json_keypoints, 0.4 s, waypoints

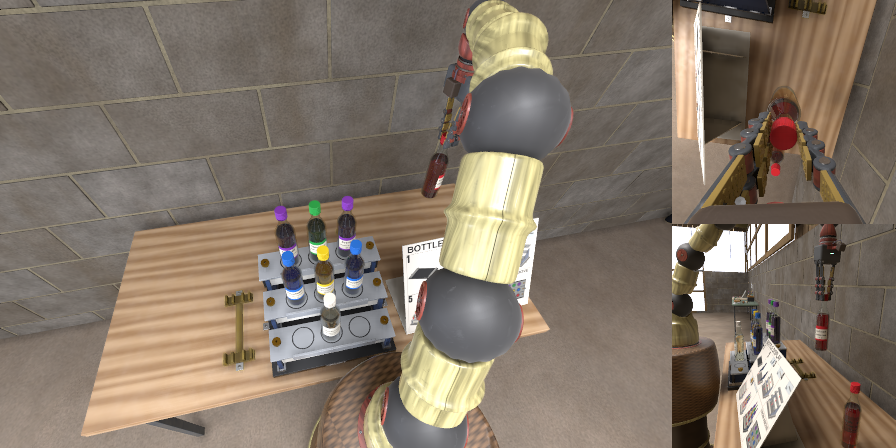R 511 -472 1223, 0 0 -100, 99 -11 0, 27. Base. Camera 44 146 1716, 55 -31 -77, -50 -87 0
{"arm": {"points": [510.4, -471.5, 1342.6, 487.4, -469.4, 1222.6, 533.9, -474.6, 1222.7]}, "base": [0.0, 0.0, 0.000]}

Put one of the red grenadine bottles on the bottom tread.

{"arm": {"points": [476.7, -356.5, 1424.4, 459.8, -352.0, 1304.3, 494.1, -362.3, 1304.5]}, "base": [0.0, -0.3, 0.000]}
